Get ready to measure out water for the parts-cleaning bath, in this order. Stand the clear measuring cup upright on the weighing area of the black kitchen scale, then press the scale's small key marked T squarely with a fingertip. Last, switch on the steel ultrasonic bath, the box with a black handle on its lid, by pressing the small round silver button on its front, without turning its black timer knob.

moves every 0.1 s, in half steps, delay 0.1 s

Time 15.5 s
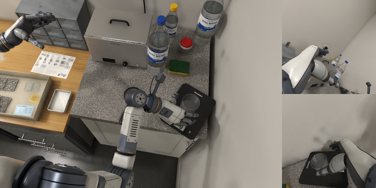C564 R541680326553569550568500427089t537504626i522610622m504607625r487604621l472602604e483668258 L417635378598505480480530407096t515512623i521394624m504394625r487393622l472396602e362661301

Rt514583454i504527478m500537483r496534481l491516488
Rt486561463r496528480l490519482
Rm501510490l493514486
Rt489509495i499500500m500503496l496509490
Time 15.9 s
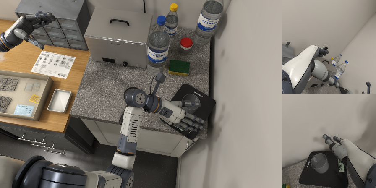C564 R541680326553569550568500427034t566596579i526640602m504649608r483642601l462618592e483668258 L417635378598505480480530407096t515512623i521394624m504394625r487393622l472396602e362661301

Rt496495505i494481515m500480513r500493507l499502497
Rt494480511i491449526m499430518r502456522l502480513
Rt484467511i493422519m501401486r506411505l510438513
Rt472458501i497438506m502423457r507412465l516422482
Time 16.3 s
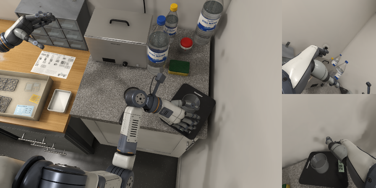C564 R541680326553569550568500427000t554588587i518601626m503600625r484614617l462608599e483668258 L417635378598505480480530407096t515512623i521394624m504394625r487393622l472396602e362661301

Rt472464493m502466457r505447450l513445460
Rt482477493m501493480l509481463
Rt491492495i500497499l503498483
Rt497498498i500497499m500500495r500500494l501500494
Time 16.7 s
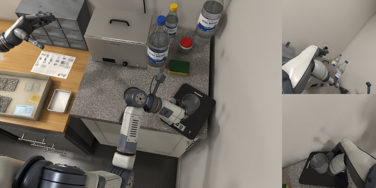C564 R541680326553569550568500427000t525547583i516554626m506544579r490540571l477539563e483668258 L417635378598505480480530407096t515512623i521394624m504394625r487393622l472396602e362661301

R501502496496498499500t497498498i501495499
R502504489489492502500t498497499
R506506485482486502500
R506508480474482502500e501500481
